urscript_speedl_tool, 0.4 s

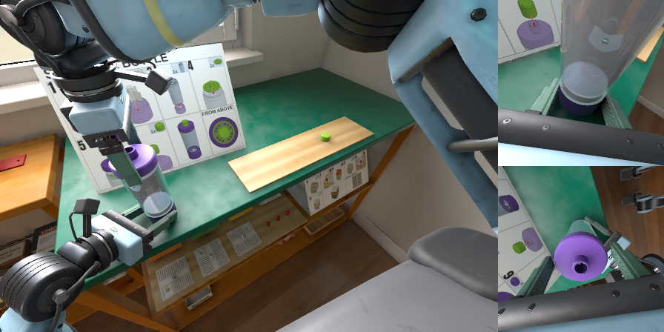R -203 240 255, -1 100 -1, 36 0 -93, 89. L -206 400 251, 40 40 83, 90 0 -44, 61. Camera 1256, 0 71 70, 100 0 0

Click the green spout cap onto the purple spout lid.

speedl(in_tool([-0.001, 0.000, -0.028, 0.00, 0.00, 0.00]), a=5) # right
rq_move(48) # right
speedl(in_tool([0.000, 0.000, 0.000, 0.00, 0.00, 0.00]), a=5) # left
rq_move(137) # left
